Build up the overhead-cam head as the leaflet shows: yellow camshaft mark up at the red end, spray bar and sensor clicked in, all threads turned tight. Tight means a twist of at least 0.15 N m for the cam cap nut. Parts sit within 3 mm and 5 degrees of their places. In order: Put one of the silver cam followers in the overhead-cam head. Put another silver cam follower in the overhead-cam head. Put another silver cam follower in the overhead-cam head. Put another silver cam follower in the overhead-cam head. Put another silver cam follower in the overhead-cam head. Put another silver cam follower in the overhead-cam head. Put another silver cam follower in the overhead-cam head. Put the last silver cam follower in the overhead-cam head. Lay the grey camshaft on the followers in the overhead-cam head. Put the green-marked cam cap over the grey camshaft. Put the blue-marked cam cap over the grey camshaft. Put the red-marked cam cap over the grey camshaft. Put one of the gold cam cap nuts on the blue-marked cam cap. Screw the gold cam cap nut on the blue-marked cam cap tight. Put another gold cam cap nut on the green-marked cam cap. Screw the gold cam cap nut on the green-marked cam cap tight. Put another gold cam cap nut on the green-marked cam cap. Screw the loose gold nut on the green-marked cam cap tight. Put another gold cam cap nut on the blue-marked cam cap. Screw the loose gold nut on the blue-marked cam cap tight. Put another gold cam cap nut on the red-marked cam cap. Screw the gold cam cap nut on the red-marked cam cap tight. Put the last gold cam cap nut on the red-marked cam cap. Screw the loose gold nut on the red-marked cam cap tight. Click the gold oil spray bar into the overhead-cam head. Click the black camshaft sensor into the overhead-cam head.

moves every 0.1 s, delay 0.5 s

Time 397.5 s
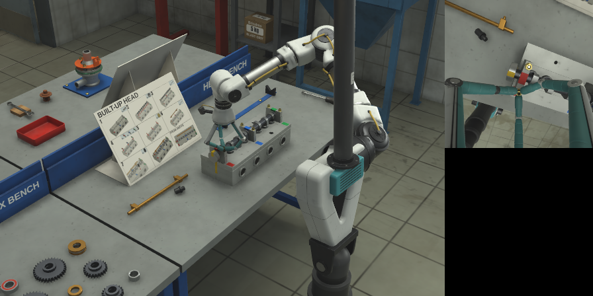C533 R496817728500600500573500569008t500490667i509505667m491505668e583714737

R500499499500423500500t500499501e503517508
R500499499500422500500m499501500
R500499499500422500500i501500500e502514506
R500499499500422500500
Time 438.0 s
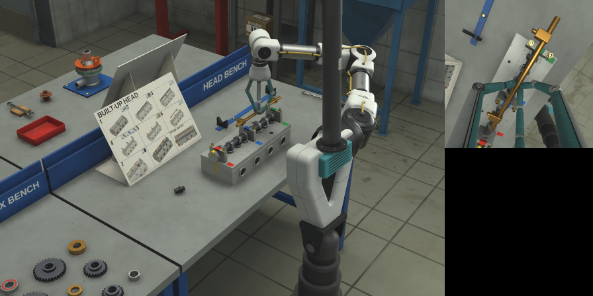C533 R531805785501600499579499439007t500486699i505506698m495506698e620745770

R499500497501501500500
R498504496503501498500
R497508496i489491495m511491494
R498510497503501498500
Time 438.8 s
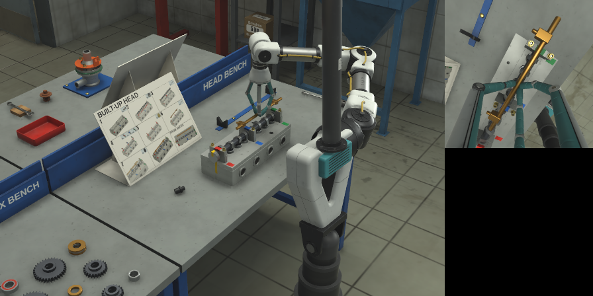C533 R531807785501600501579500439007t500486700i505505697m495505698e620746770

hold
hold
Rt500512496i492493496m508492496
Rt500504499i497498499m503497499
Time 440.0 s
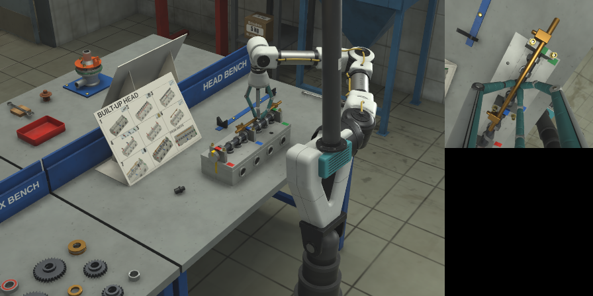C533 R530811785503600503579500439011t500484700i506507698m494507698e619747770

Rt500498500i506502501m495502501
Rt500497501m495502501
R499498499t500497500
R498498500t500499500
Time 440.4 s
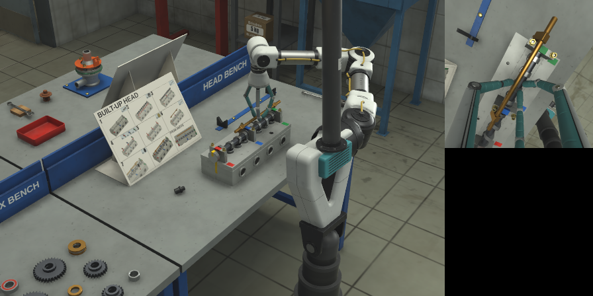C533 R530810785503600503579500439021t500479699i512509698m488510698e619747770

hold
R498499500
hold
hold
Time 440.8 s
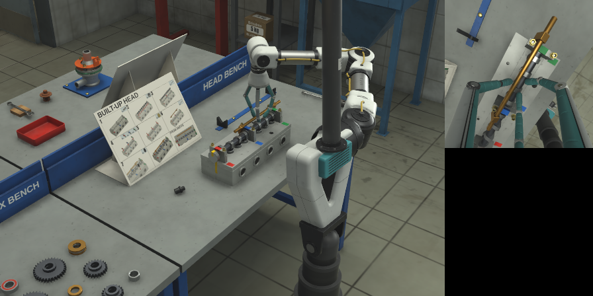C533 R530811785503600503579500439032t500477699i519511699m482511700e619747770

hold
hold
R502498502t500501500m500499500
R503498505t500503500i498499500m503498500
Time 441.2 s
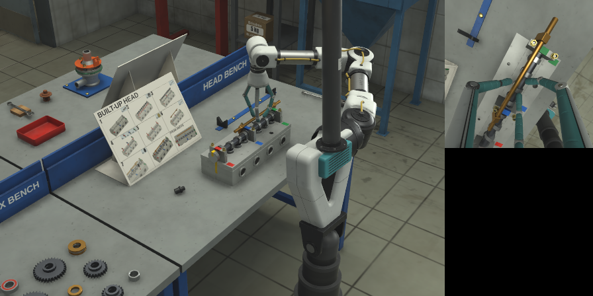C533 R530810786503600503579500439034t500476699i520512699m480512700e618747770

Rt500508500i493496500m508495500
Rt500512500i490494500m511494500
Rt500502499i497498499m503498499
Rt500506498i492495497m508495497
Rt500511496i488493495m513492494
Rt500514496i484491494m516490493
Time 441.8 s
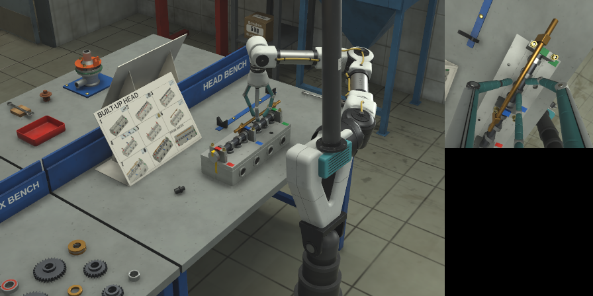C533 R530810786503600503579500439033t500477699i520511699m480511700e618747770

Ri488492495
Rt500513496i490492496m511491496
hold
Rm510492496
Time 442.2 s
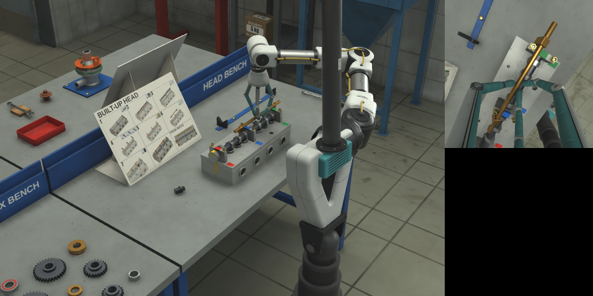C533 R530810787503600503579500439016t500484699i512507698m488507699e619747770

hold
hold
R499492499
R497486501
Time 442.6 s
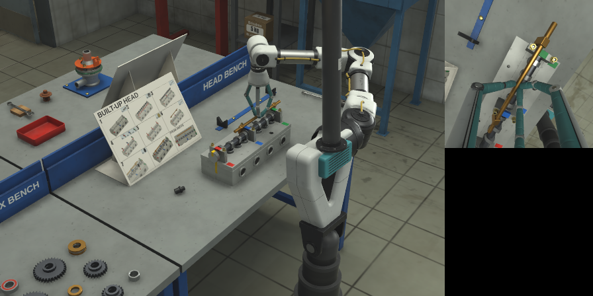C533 R530810787503600503579500439006t500486698i505505697m495505697e619747770

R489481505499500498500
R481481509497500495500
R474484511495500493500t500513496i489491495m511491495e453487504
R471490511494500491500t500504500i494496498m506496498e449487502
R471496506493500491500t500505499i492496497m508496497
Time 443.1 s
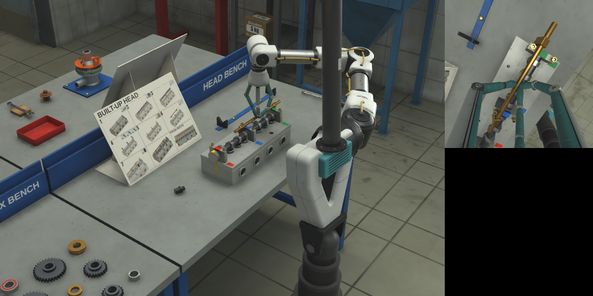C533 R530810787503600503579499439006t500486698i505505697m496506697e619747770

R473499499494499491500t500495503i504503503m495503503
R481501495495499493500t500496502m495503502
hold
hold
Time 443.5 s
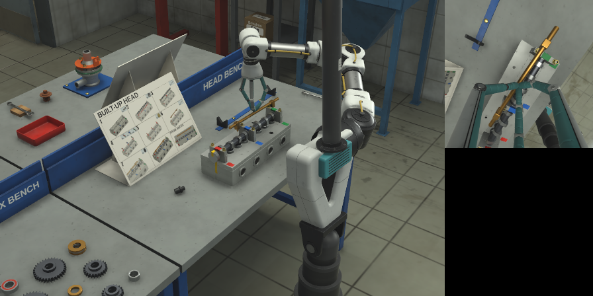C533 R525805790508600499579493439000t500494696i505502697m496502697e610744771

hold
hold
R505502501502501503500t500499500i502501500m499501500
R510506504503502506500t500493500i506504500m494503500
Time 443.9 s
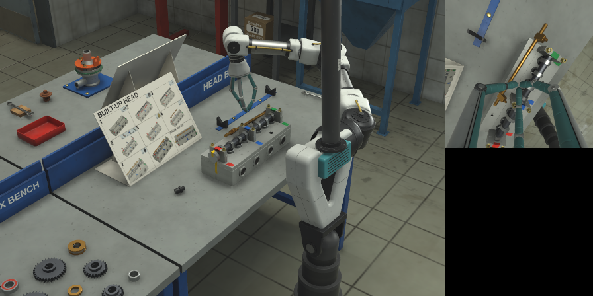C533 R517804790518598492578481440007t500490699i508504699m492505699e594741770

R516510507505503510500t500488500i510506500m490506500
R519512507506503513500
R517516506506503512500
R514519504505502510500
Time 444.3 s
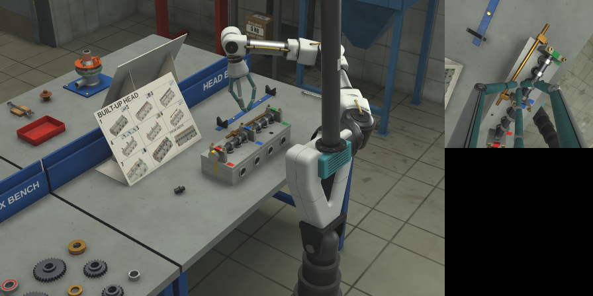C533 R517804790518598492578481440008t500490699i509505700m491505699e592741770

R508522502
R503524501
R501524499
R500523498
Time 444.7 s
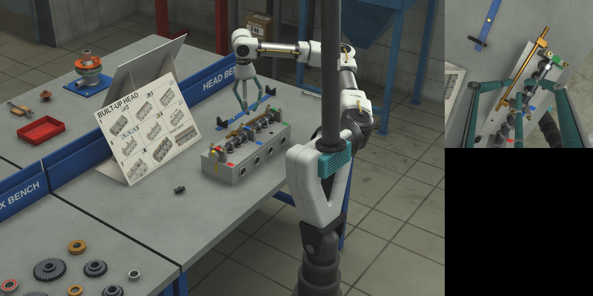C533 R521808793507600497578492437031t500478699i518511700m481511699e602744771

R500518498e503506500
R500514499e502504500
R500508499
hold
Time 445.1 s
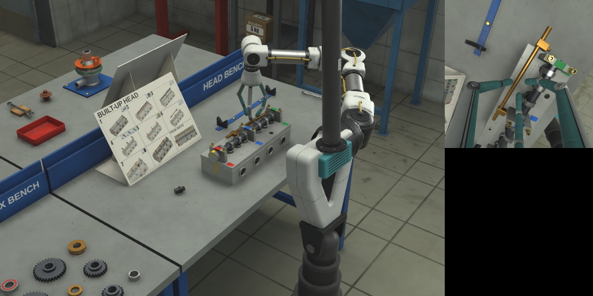C533 R523816795501600500577499436032t500477699i519511700m481511699e612748771

hold
R500499498t500502500i497498500m502499500
Rt500508500i492495500m507496500
Rt500511500i490494500m510494500
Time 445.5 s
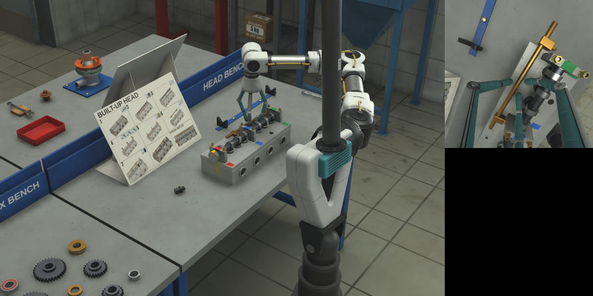C533 R523822795501600500577499436032t500477699i519511700m481511699e612751771

Rt500510500i495497500m509495500
Rt500499500i496497500m504497500
Rt500504498i495496497m503497498
Rt500509497i488492495m509493496
Rt500516495i485490493m514491494
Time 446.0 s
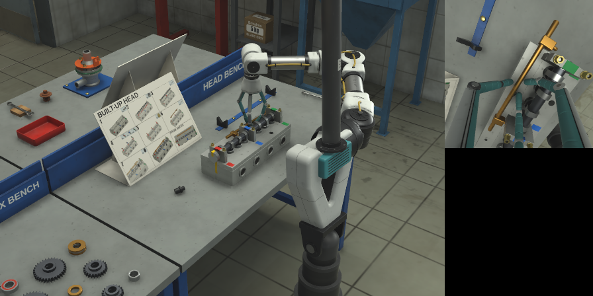C533 R523823795501600500577499436026t500480699i516509700m483510699e612751771

Rt500516495m513490494
Rt500515495i487490494m513491494
hold
hold
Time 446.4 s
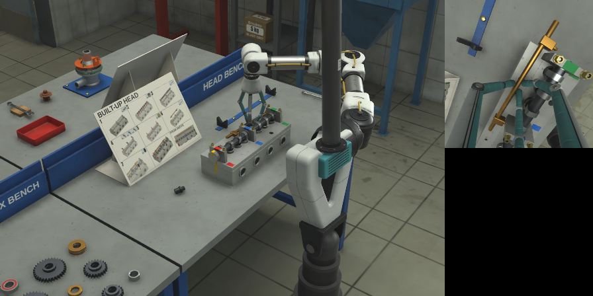C533 R523823795501600500577499436014t500484700i510506700m490507700e612751771

R500497499
R499495500
R497492500
R496489500
R497483499
R498477499
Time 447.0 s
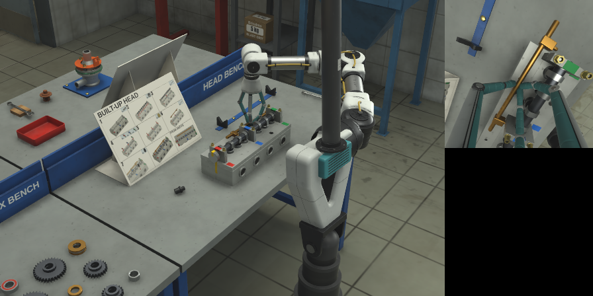C533 R523823795501600500577499436007t500486699i505506698m495506698e612751771

R499470499
R500465499500502500500
R500466498500510500500
R501471497500520500500e501487498
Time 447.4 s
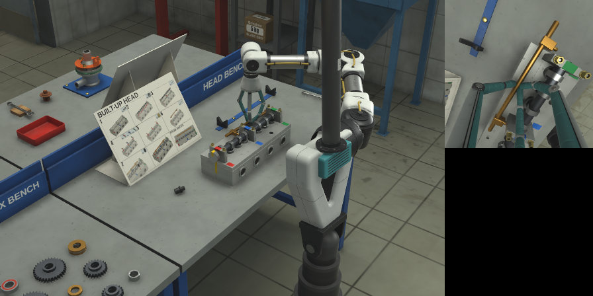C533 R523821795501600500577499436007t500486699i504506698m495506698e611750772

R502480496500533500500
R504486496500544500500
R505491495500551500500
R505493495500554499500
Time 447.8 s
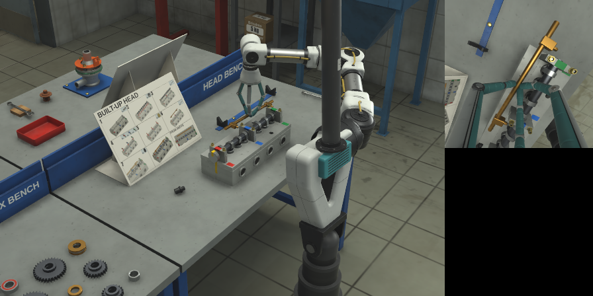C533 R522813795500600500577499436007t500486699i504506698m495506698e611748771

R505494494500554499500e505496499
R505495494499554499500e504496499
R505495494499555499500
R505496494499555499500
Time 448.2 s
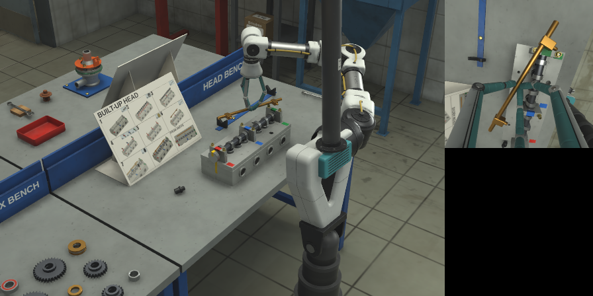C533 R523806795500600499547499412007t500486699i504506698m495506698e611744771

R505496494500555499500
R505496494500555499500
R505496494500555499500
R505496494500555499500e506494497
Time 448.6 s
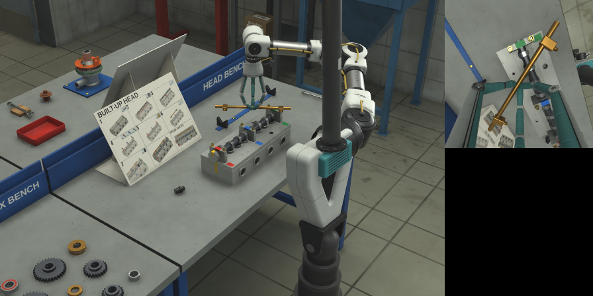C533 R524804793500600499489499401007t500486699i504506698m495506698e612743770

R505496494500555499500e508493497
R506496494500555499500e506494498
R506497494500555499500e507497498
R506497494500554498500e507498498
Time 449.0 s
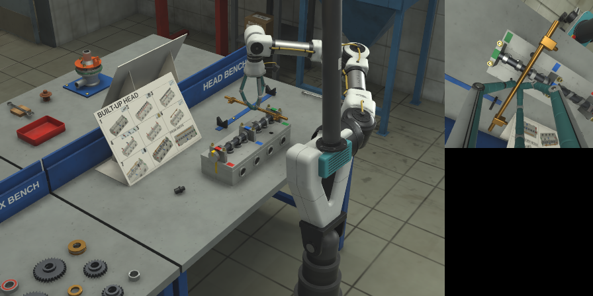C533 R526804792501600498440499420007t500486699i504506698m495506698e614743770

R506498493499554498500e507498498
R506500493499553498500e507498498
R505503494500547499500
R504506496500538499500
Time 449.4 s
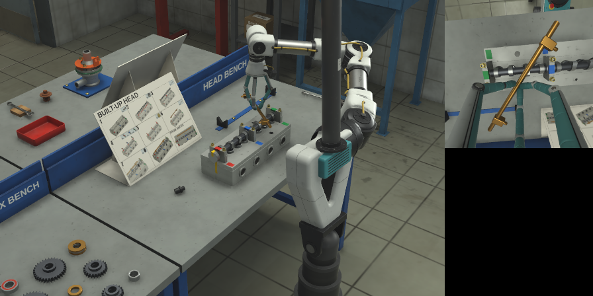C533 R528803790500600498403500477007t500486699i504506698m495506698e616741769

R502505497500525499500
hold
R500500498
hold
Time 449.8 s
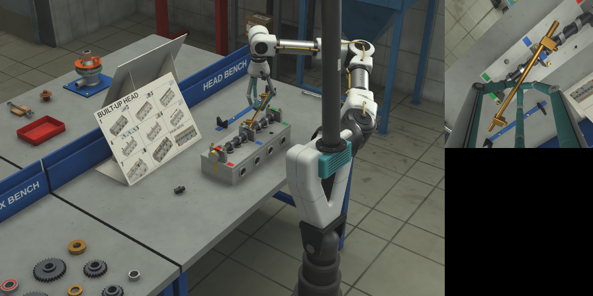C533 R530803789501600497407502536007t500486699i504506698m495506698e618740769

hold
hold
hold
hold
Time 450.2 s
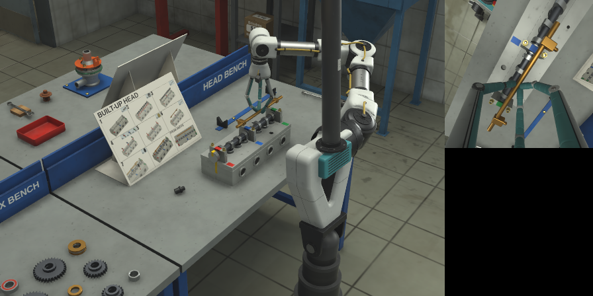C533 R531805788501600497420503560007t500486699i504506698m495506698e619740769

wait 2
R499501498
R499505497500499500500
R499508497
R499509497
R499509498
R500507498
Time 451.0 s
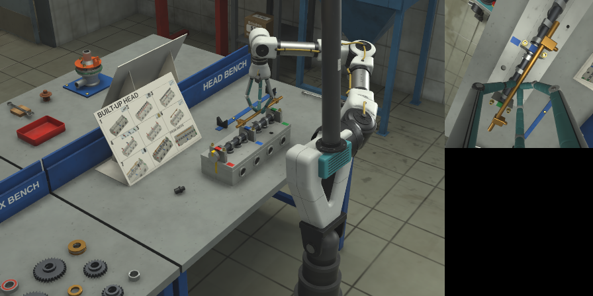C533 R531805788501600496420503560007t500486699i504506698m495506698e619740769

R500504499
hold
hold
R500499498
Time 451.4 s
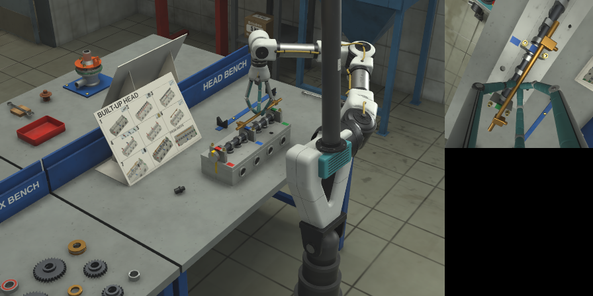C533 R530808788501600496420503560007t500486699i504506698m495506698e619741769

hold
hold
Rt500507498i494495498m506495498
Rt500501500i500500501m500500501
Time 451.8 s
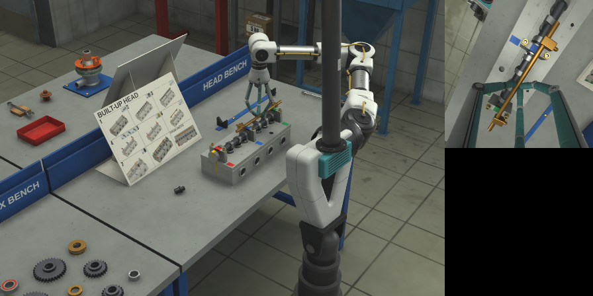C533 R530810788501600496420503560007t500486699i504506698m495506698e619742769

R500498499t500499500i501500500m499500500
Rt500498499i501500499m499500499
Rt500498500i502500499m498500499
Rt500498500i502501500m497501500
Rt500496501i508503501m492503501
Rt500497500i509503501m492503501
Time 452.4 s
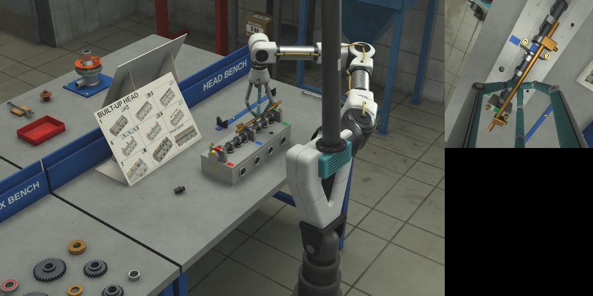C533 R530810788501600496420503560008t500486699i505506698m495506698e619742769

Rm493502501
Ri504500501
Rt500496500i506501501m494501501
R499499499m495501500
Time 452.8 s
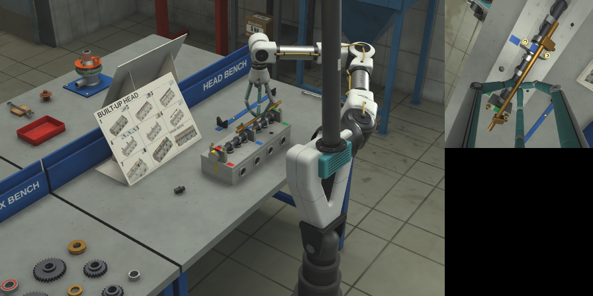C533 R530810788501600496420503560013t500483699i507508698m492508698e619742769

R498499500t500495500i506502500m495502500
R497499500t500497500i504502500m497502500
R497499500
R498498500
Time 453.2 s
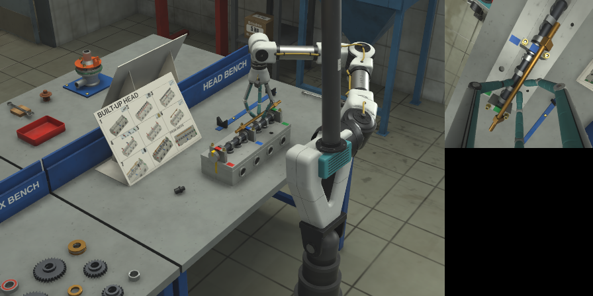C533 R530810788501600496420503560026t500480699i515511699m484511699e619742769

hold
R500498499
hold
hold
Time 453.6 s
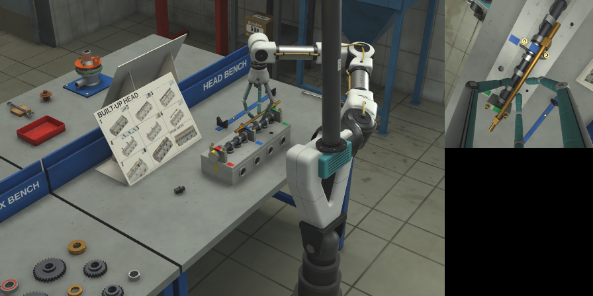C533 R530810788501600496420503560037t500475699i521512700m479512699e618742769

R500491498t500501500i498499500m502499500
R500483498501496500500t500506499i493496498m507496498
R500482498501477501500t500502500i498499500m502499500
R500486498501455502500t500503499i496498499m504498499e502497499
R501492498500438502500t500499501i501501501m498501501
R501494498500430502500
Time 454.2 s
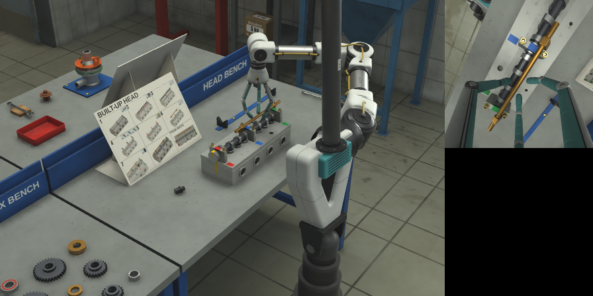C533 R529810789501600496420503560040t500474699i523513700m478513700e618742769

R501495497500428502500
R501496497500427502500i501500500e503506500
R502497497500427502500e503504500
R503498496501426502500
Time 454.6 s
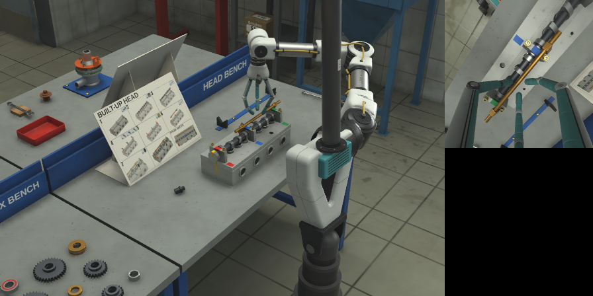C533 R529806789501600497409502542031t500477699i519511699m482511699e618741769

R502499497501426502500
R502501496501426502500e504506500
R502502497501426501500e502505501
R501502497501426501500
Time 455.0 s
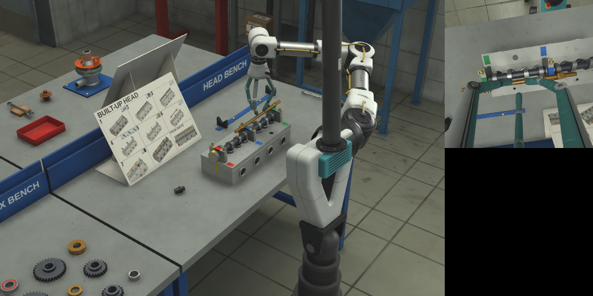C533 R529804788500600497406499466033t500477700i519511699m481511699e618742769

R501502497501427501500
R501503498501428500500e501506501
R500505498501435500500
R500508498501446500500
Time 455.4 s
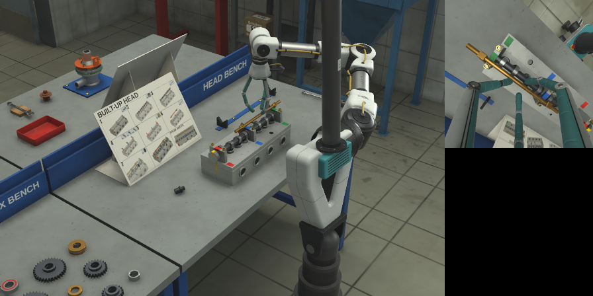C533 R530804788500600498452498412033t500477700i520511699m481511699e619744769

R500512498500464500500
R500513498
R500509499
hold
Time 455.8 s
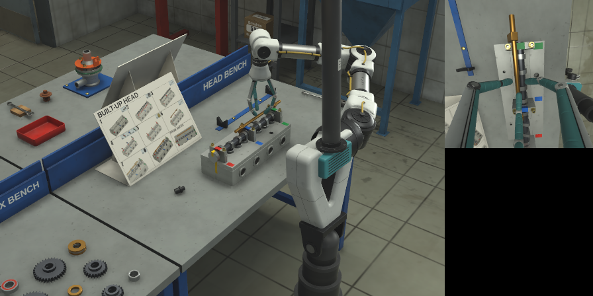C533 R530806787500600499540499409033t500477700i520511699m481511699e620745770

hold
hold
hold
R501500498501500501500t500504499i497498499m503498499
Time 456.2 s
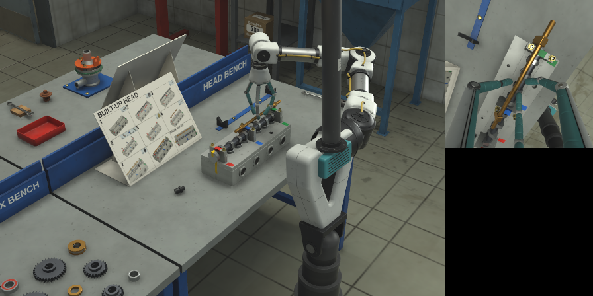C533 R531809787501600499578499438033t500477700i520511699m481511699e620747770

Rt500508498i492495498m508495498
R501500498t500505500i496498500m504498500
Rt500508501i494497501m506497501
Rt500499501i501501501m499501501
Rt500505498i493496498m507496498
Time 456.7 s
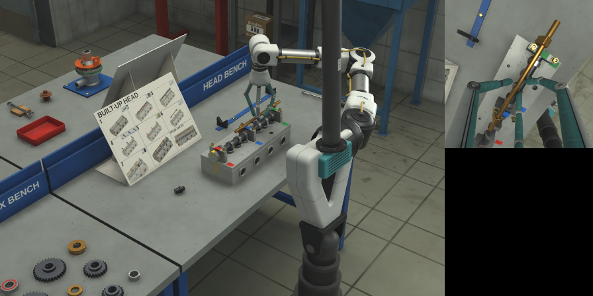C533 R530811787501600499579499439033t500477700i520511699m481511699e620748770

Rt500509496i488493495m512492495
Rt500515495i482490493m518489493
Ri486491494m514491494
Rt500515495i492491497m509492496
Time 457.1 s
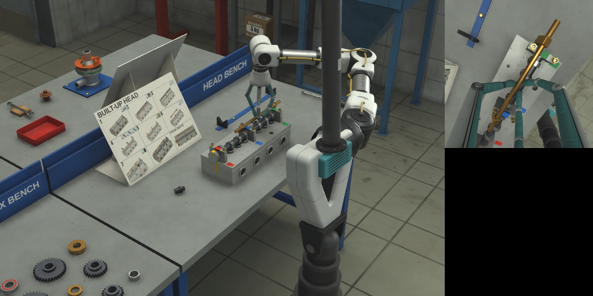C533 R531811787500600500579500439018t500485700i513508699m487508699e621748770

Ri493491497m508491496
hold
Rt500513495i493490496m508490496
hold
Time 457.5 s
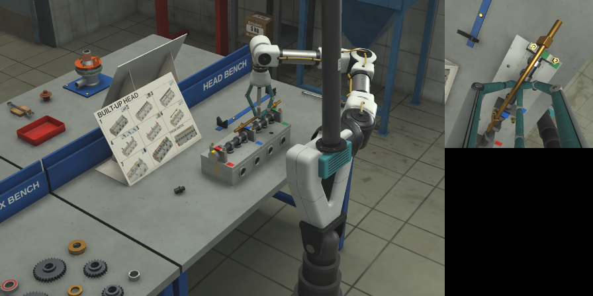C533 R531811787500600500579500439007t500486699i505506697m495506697e621748770

R500496498
R500491498t500513496i490492495m510492495
R500484498
R500477499
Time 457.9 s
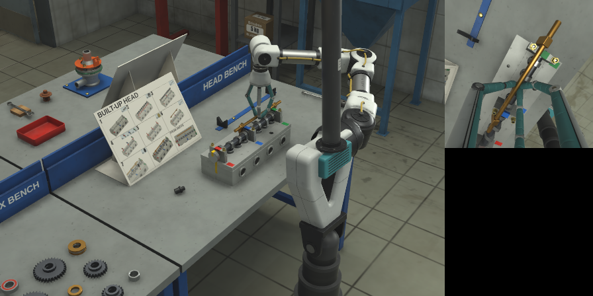C533 R531811787500600500579500439007t500487699i505506697m495506697e621748770

R496474501e492488500
R490476505499499498500
R482482509498499496500
R476489513496500494500
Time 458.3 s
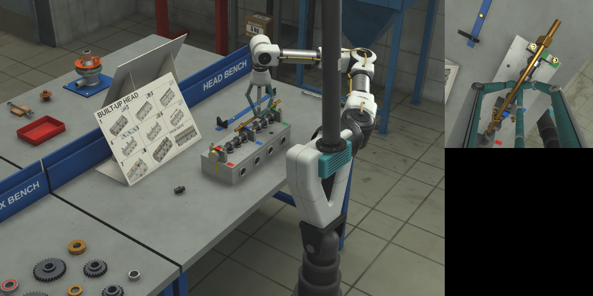C533 R531810787500600500579500439006t500487699i505506697m495506697e621748770

R472494513495500492500
R471498510494500491500
R473502501494499491500
R477506492494499491500
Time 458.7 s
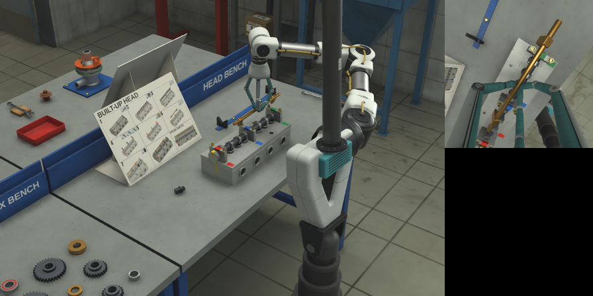C533 R530804788500600500580500439006t500487699i505506697m495506697e619745770

R480508484494499491500
R483510480494500491500e464500497
R483511477494500491500e462499496
R483512476494500491500e462495494
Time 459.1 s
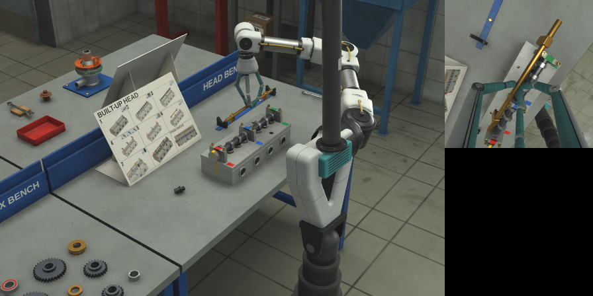C533 R521802792509599493579488440006t500487699i505506697m495506697e604742771

R483512475494499491500e463497493
R483513475495500493500e468501494
R486514478496500495500e476503495
R490516483
